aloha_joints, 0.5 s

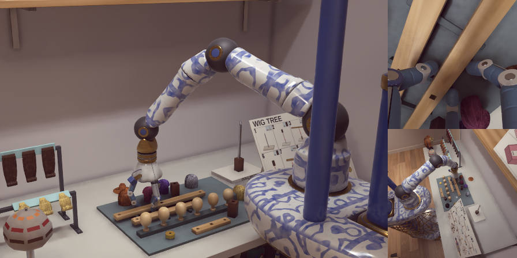R joints -15 62 18 84 -27 39 45, 532 237 33, 0 -1 -100, 100 0 0, 43, tips 0 -30 146, 25 15 147, -26 15 147. Torso joints 589. Base. Camera -736 963 747, 78 -55 -30, -58 -82 1
[-0.257, 1.079, 0.317, 1.466, -0.465, 0.676, 0.786, 0.30, 0.000, -0.030, 0.146, 0.025, 0.015, 0.147, -0.026, 0.015, 0.147, 0.589, 0.000, 0.000, 0.000]

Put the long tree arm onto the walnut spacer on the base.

[-0.256, 1.079, 0.317, 1.466, -0.465, 0.676, 0.786, 0.22, 0.000, -0.028, 0.147, 0.016, 0.009, 0.147, -0.021, 0.013, 0.147, 0.589, 0.000, 0.000, 0.000]
